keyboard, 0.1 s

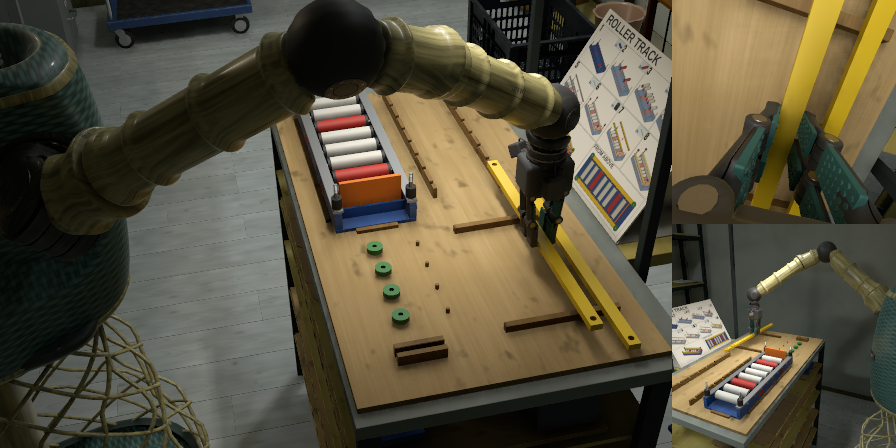R 302 904 1180, 0 100 1, 98 0 19, 19. Base. Camera 989, -3 60 80, 100 5 0

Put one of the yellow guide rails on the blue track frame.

> a15 r10 w14 x19
